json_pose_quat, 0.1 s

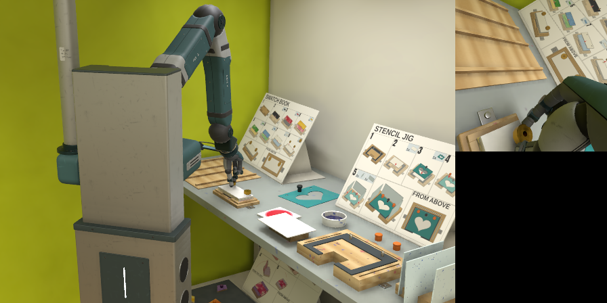R 518 -87 40, 0 0 -100, 97 -22 0, 9, tips 11 29 124, 18 61 125, 6 45 70. Base. Camera -1297 -591 683, 92 27 -27, 28 -96 0
{"arm": {"position": [0.518, -0.087, 0.040], "rotation": [0.000, 0.782, 0.623, 0.002], "gripper": 0.009, "thumb": [0.011, 0.029, 0.124], "index": [0.018, 0.061, 0.125], "middle": [0.006, 0.045, 0.070]}, "base": [0.000, 0.000, 0.000]}

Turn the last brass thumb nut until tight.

{"arm": {"position": [0.518, -0.087, 0.041], "gripper": 0.000, "thumb": [0.015, 0.028, 0.124], "index": [0.015, 0.062, 0.125], "middle": [0.006, 0.044, 0.070]}}
